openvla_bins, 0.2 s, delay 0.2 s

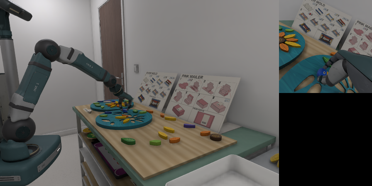R -93 102 1178, -11 90 42, 91 -8 41, 14, tips 16 25 125, 15 65 126, 7 44 67. Base. Camera 362, -3 -98 -17

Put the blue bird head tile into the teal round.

128 129 128 129 129 128 0 128 128 128 128 128 128 128 128 128 128 128 128
